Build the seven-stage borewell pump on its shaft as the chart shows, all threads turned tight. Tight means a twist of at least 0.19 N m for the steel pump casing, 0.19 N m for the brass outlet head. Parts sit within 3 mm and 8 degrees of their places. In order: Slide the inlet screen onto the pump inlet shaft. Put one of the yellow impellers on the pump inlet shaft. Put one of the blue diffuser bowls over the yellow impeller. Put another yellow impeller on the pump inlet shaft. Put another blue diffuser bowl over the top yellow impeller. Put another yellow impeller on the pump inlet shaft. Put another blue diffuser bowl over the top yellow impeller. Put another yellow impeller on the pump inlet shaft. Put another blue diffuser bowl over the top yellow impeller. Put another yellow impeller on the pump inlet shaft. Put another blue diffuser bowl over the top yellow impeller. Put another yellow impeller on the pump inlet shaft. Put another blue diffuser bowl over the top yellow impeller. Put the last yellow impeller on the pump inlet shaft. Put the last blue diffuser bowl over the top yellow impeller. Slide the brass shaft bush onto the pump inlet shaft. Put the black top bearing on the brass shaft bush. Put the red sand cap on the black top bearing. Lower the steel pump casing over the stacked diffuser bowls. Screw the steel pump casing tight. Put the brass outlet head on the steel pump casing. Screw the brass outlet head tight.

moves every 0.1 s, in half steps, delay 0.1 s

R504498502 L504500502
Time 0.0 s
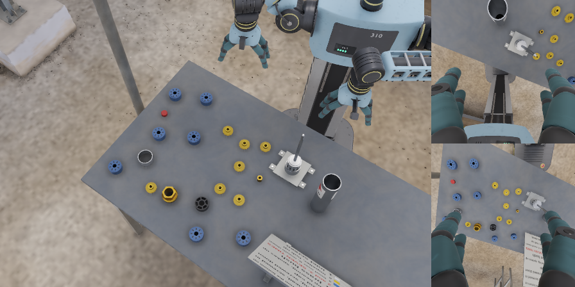C563 R512743445501600500598499478111t519434631i519566631m481566631r481434631e509709519 L584761406500600500402500522112t519566631i519434631m481434631r481566631e659720419

B503500496
B512501485
B524501471
B535502457
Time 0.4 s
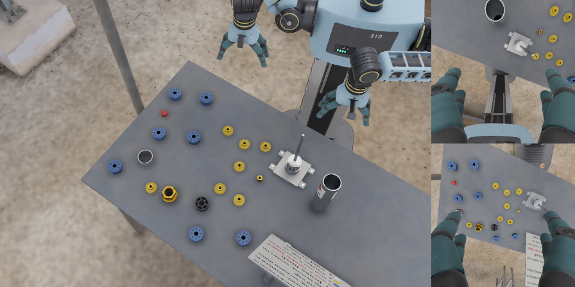C563 R510742447501600499597499475111t519434631i519566631m481566631r481434631e509709519 L582761405500600500403500525112t519566631i519434631m481434631r481566631e657720416

B544502447
B549502439
L501500497 B552501436
B552501436
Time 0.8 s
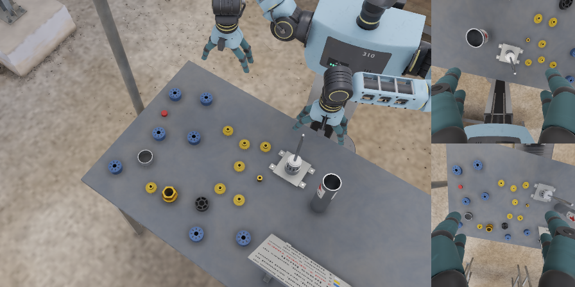C563 R497743444501600500592499460111t519434631i519566631m481566631r481434631e508709517 L561761392500600500408500540112t519566631i519434631m481434631r481566631e640720394

B548501441
B541501448
B533501459
B523501472
